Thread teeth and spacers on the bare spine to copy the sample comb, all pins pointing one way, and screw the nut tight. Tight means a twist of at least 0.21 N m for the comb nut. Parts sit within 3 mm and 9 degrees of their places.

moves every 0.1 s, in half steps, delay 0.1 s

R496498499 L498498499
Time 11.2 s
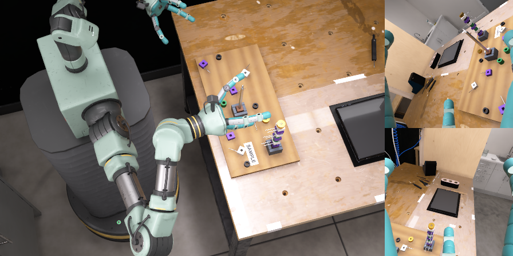C566 R535803406591507540536534413142t500418647i571541647m429541647e467832323 L484859516575507434436535431142t500582647i571459647m429459647e385883590

R496492499 L498492499
R496478499e500478500 L498478499e502482501
R498462499e500464500 L497462501e500466500
R498454499e502456501 L496454500e498454499
R496460500e504462501 L496460500e498460499
R496476500e502476501
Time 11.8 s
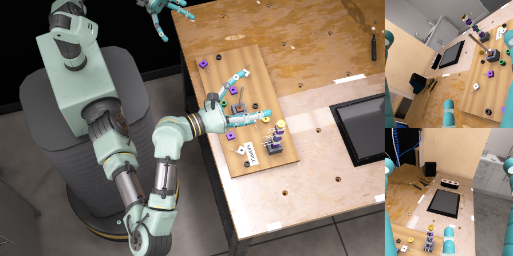C566 R535798406591507540536534413142t500418647i571541647m429541647e466828323 L484855517575507434436535431142t500582647i571459647m429459647e385879590

hold
L498496499
hold
hold
hold
B500500498
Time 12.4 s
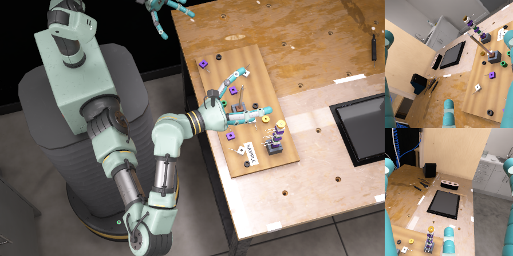C566 R535796406591507540536534413142t500418647i571541647m429541647e467825323 L484852516575507434436535431142t500582647i571459647m429459647e385876590

B500500490
B499500477
B498499464
B498499451
B498499440
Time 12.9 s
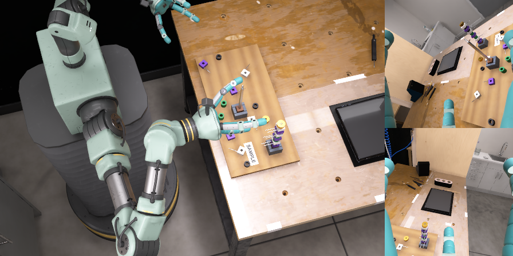C566 R532796399594507535530534411142t500418647i571541647m429541647e459825319 L487852512571507430432535435142t500582647i571459647m429459647e393876591

B498499432
B497499426
B497499422
B497499421
B497498423
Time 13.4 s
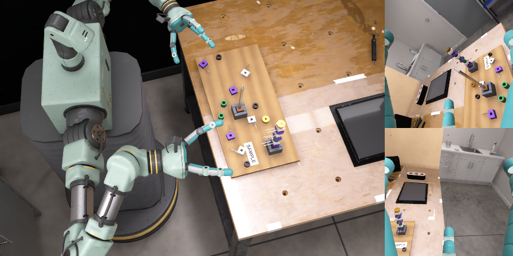C566 R511796364599507508505534406142t500418647i571541647m429541647e423825308 L499852485549507413417535456142t500582647i571459647m429459647e426876588

B497498427
B498499433
B498500442
B498499454
B499499467
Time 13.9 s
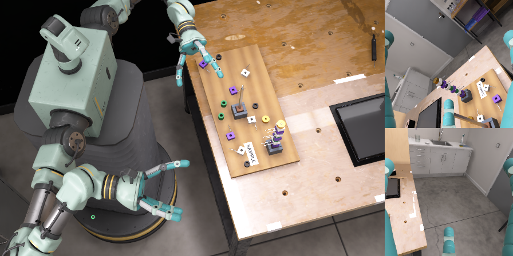C566 R485796340598507484483535408142t500418647i571541647m429541647e385825307 L503852460527507404409535477142t500582647i571459647m429459647e458876577

B500500480
hold
hold
hold
hold
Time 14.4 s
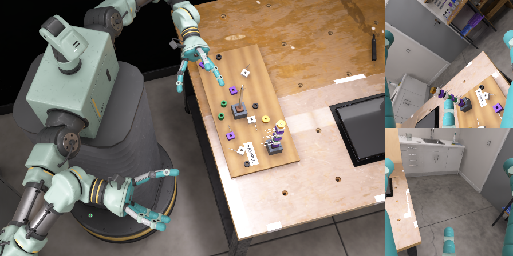C566 R480796336598507479478534409142t500418647i571541647m429541647e376825308 L503852455522507403408535481142t500582647i571459647m429459647e466876572

hold
hold
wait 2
Lt500500499i497502500m503502500
Lt500499499i487508504m515508504
Li487508504m519511506
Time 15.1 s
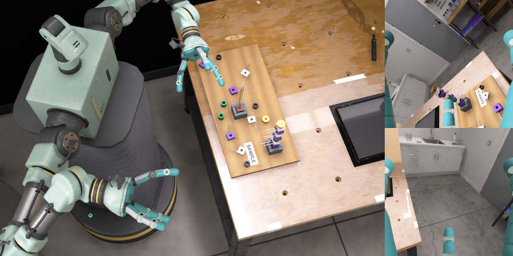C566 R480796336598507479478534409142t500418647i571541647m429541647e376825308 L503852455522507403408535481142t500582646i570459647m430459647e466876573

Lt500496500i486508503m519511504
Lt500495501i490506501m519511502
Lt500494501i492504500m519511501
Lt500493501i493504500m519511500
Lt500493500i493504499m516510499
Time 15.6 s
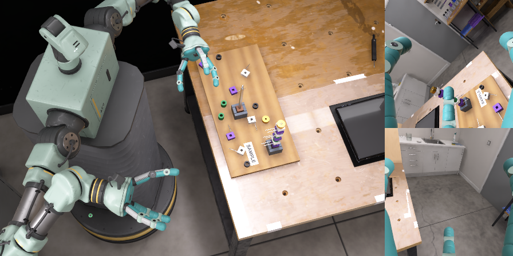C566 R480796336598507479478534409142t500418647i571541647m429541647e376825308 L503852455522507403408535481109t500576647i553470650m456475652e466876573

Lt500491500i494504499m516509498
Lt500490499i494503498m514508498
Li494503498m513507498
Lt500496500i494503498m513507498
Lm512507497
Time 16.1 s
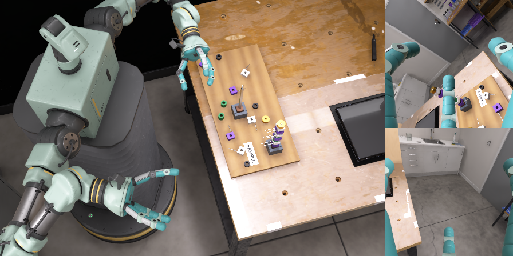C566 R480796336598507479478534409142t500418647i571541647m429541647e376825308 L503852455522507403408535481075t500563646i543475648m479488650e466876573

Lm511506497
Li499501499
hold
L497496503
L495496502
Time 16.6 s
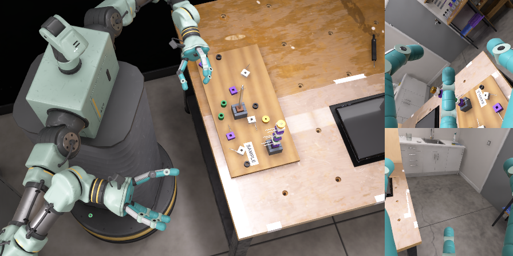C566 R480796336598507479478534409142t500418647i571541647m429541647e376825308 L503852455522507403408535481061t500562647i539478646m493495647e466876573

hold
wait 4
L497496501
L494492498497502501500
L491488495496504505500
L488486491493508506500e511498493
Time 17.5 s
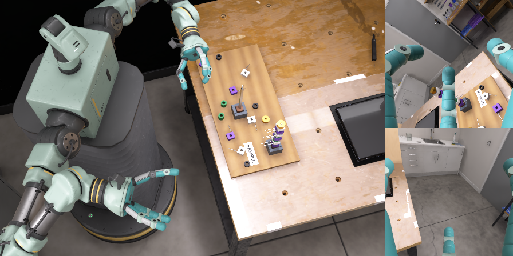C566 R480796336598507479478534409142t500418647i571541647m429541647e376825308 L502852455522507403408535482061t500562647i539478646m493496647e466875573

L485482488491510507500e513496494
L484478485488512508500e515494493
L480474484487514512500e519494490
L479468481485514516500e523494489
L479464481483516517500e525494486
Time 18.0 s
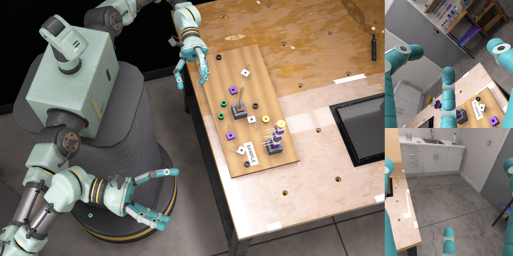C566 R480796336598507479478534409142t500418647i571541647m429541647e376825308 L499848452515501401405528486061t500562647i539478646m493496647e468875572

L480458480482518519500e529494485
L480454480480518520500e530492483
L482450478478518524500e533488480
L484448479478518526500e533486480
L489446479479518528500e536486479
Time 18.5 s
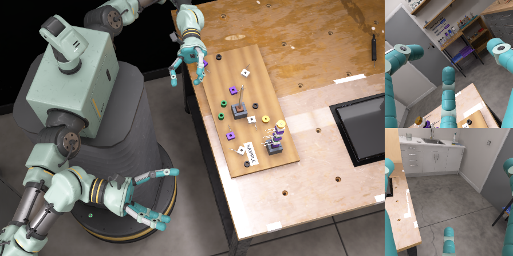C566 R480796336598507479478534409142t500418647i571541647m429541647e376825308 L496840448504490401401513495061t500562647i539478646m493496647e473873569

L493444478478516530500e538482478
L500444478479514533500e539482476
L506444479480512535500e540478474
L513446477483510539500e541472475
L520450475486508542500e541466475
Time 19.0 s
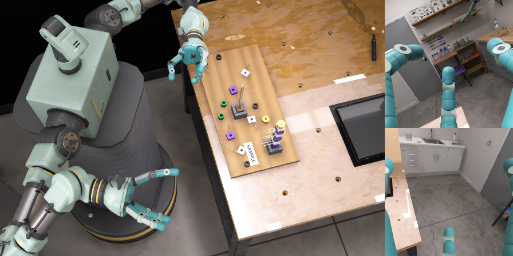C566 R480796336598507479478534409142t500418647i571541647m429541647e376825308 L495829444497476403400492505061t500562647i539478646m493496647e480869565

L525454473488506543500e541462475
L533460470492504544500e541460477
L538468467496502545500
L545478466499498547500
L548488464504496546500e534450477
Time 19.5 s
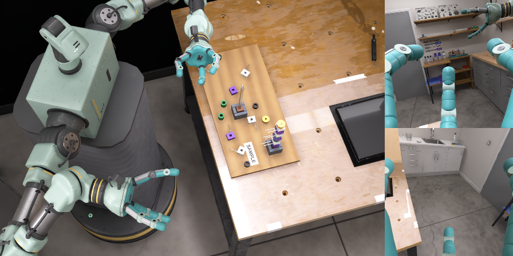C566 R480796336598507479478534409142t500418647i571541647m429541647e376825308 L502821438502469405407463510061t500562647i539478646m493496647e488861560

L549498465510492547500e533446476
L549508465515490546500
L549520465519488546500
L549528467524488545500e526436478
L547536471527486542500e522434481
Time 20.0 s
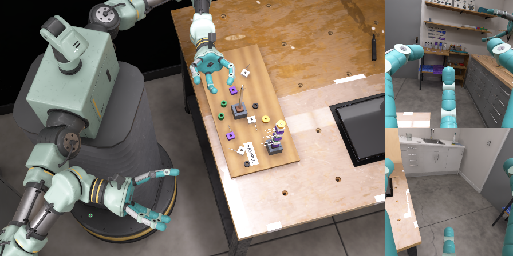C566 R480796336598507479478534409142t500418647i571541647m429541647e376825308 L512822430515479403423436502061t500562647i539478646m493496647e495851556

L543542476531486542500e520436482
L539550481535486539500e518434481
L535554487535486539500e513434483
L530556494536486535500e509430486
L525558501537486533500e507434488
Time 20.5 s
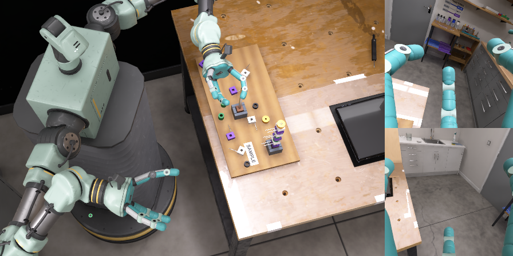C566 R480796336598507479478534409142t500418647i571541647m429541647e376825308 L521832426526505404444420481061t500562647i539478646m493496647e498839552

L521558508539486532500e505436487
L516556515537486531500
L512552519536486529500
L506548524534488528500
L503544527533490525500
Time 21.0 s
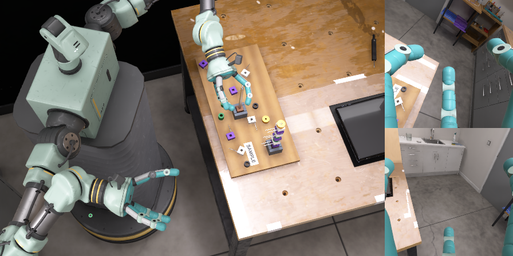C566 R480796336598507479478534409142t500418647i571541647m429541647e376825308 L526844427531534411464418456061t500562647i539478646m493496647e499827550

L500540530531490525500
L498534529530492522500
L495530530526492521500
L494524528523494517500
L492520527520494516500
